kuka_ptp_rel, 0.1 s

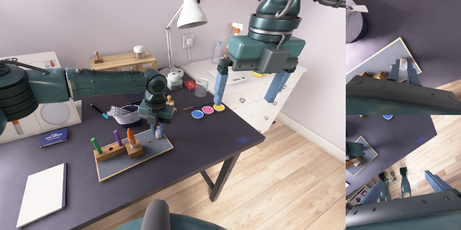R joints 130 48 -102 112 -59 97 -117, 371 -189 1011, 0 0 -100, 0 -100 0, 110. L joints 96 11 -106 78 99 -77 44, 496 15 784, -1 1 -100, -36 -93 0, 20. Torso joints 257. Base. Camera 114 -7 1194, 75 -7 -65, -9 -100 0

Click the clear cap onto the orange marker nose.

R: PTP_REL {A1 -0.04, A2 -0.02, A3 -0.02, A4 -0.05, A5 -0.02, A6 -0.01, A7 -0.03}
L: PTP_REL {A1 1.88, A2 0.08, A3 0.25, A4 0.10, A5 1.67, A6 -1.04, A7 -0.27}
L: GRIP(9.4)
